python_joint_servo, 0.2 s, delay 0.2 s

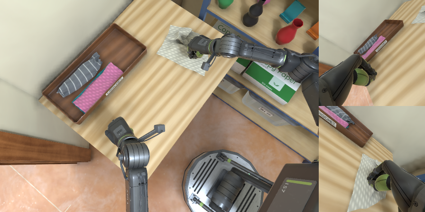R joints 56 52 -51 89 47 -67 36, 600 -335 67, 4 0 -100, 99 -9 4, 0, tips 14 44 123, 22 52 126, 4 50 125, -13 51 122, -27 53 109. L joints 78 29 -68 84 54 -73 37, 619 100 141, 3 0 -100, -96 26 -3, 0, tips 12 -41 124, 22 -48 125, 4 -51 125, -12 -51 122, -28 -53 109. Torso joints 380. Base. Camera 458 121 933, 14 -21 -97, -81 -59 1
right.servo_j([0.985, 0.909, -0.894, 1.556, 0.821, -1.175, 0.635])
right.gripper.move(0.000)
right.move_thumb(0.014, 0.044, 0.123)
right.move_index(0.022, 0.052, 0.126)
right.move_middle(0.004, 0.050, 0.125)
right.move_ring(-0.013, 0.051, 0.122)
right.move_little(-0.027, 0.053, 0.109)
left.servo_j([1.357, 0.499, -1.185, 1.469, 0.943, -1.281, 0.645])
left.gripper.move(0.000)
left.move_thumb(0.012, -0.041, 0.124)
left.move_index(0.022, -0.048, 0.125)
left.move_middle(0.004, -0.051, 0.125)
left.move_ring(-0.012, -0.051, 0.122)
left.move_little(-0.028, -0.053, 0.109)
torso.move(0.380)
base.move(0.000, 0.000, 0.000)

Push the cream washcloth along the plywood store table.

right.servo_j([1.003, 0.828, -0.911, 1.417, 0.827, -1.111, 0.536])
right.move_thumb(0.015, 0.046, 0.123)
right.move_index(0.021, 0.050, 0.125)
left.servo_j([1.357, 0.499, -1.184, 1.470, 0.943, -1.282, 0.646])
left.move_thumb(0.013, -0.045, 0.123)
left.move_index(0.022, -0.051, 0.125)
left.move_middle(0.004, -0.050, 0.125)
